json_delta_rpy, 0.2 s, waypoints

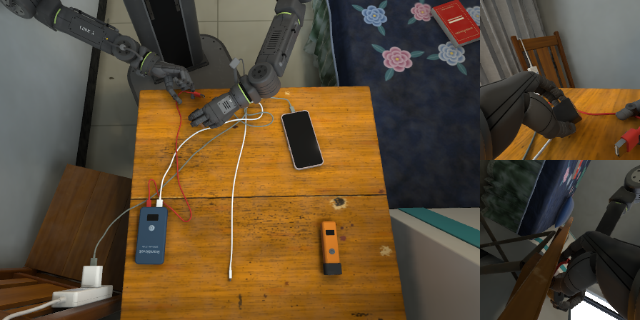R 305 -57 664, 95 0 -31, 0 100 0, 14, tips 13 21 104, 13 59 105, 5 37 61, -8 34 54, -18 33 49. L 391 -51 696, -26 -62 -74, -44 76 -48, 31, tips 12 -13 105, 20 -57 106, 5 -56 106, -9 -36 47, -18 -35 43. Base. Camera 826 -118 1551, -31 13 -94, 40 91 0

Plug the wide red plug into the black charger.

{"right": {"grip": 0.18, "thumb": {"thumb_x": 0.8, "thumb_y": -0.1, "thumb_z": 0.0}, "index": {"index_x": 0.0, "index_y": -0.2, "index_z": 0.0}, "middle": {"middle_x": 0.0, "middle_y": -0.2, "middle_z": 0.7}, "ring": {"ring_x": -0.3, "ring_y": -0.2, "ring_z": 0.7}, "little": {"little_x": 0.3, "little_y": 0.1, "little_z": -0.1}}, "left": {"position": {"x": 0.1, "y": 0.0, "z": 0.1}, "grip": 0.19, "thumb": {"thumb_x": 1.9, "thumb_y": -24.9, "thumb_z": -5.9}, "index": {"index_x": -0.9, "index_y": 10.8, "index_z": -3.2}, "middle": {"middle_x": -0.3, "middle_y": 12.3, "middle_z": -4.9}, "ring": {"ring_x": -0.1, "ring_y": -0.2, "ring_z": -0.3}, "little": {"little_x": 0.9, "little_y": 0.9, "little_z": 0.6}}, "base": {"forward": -0.1, "left": 0.1, "turn_left": 0.0}}
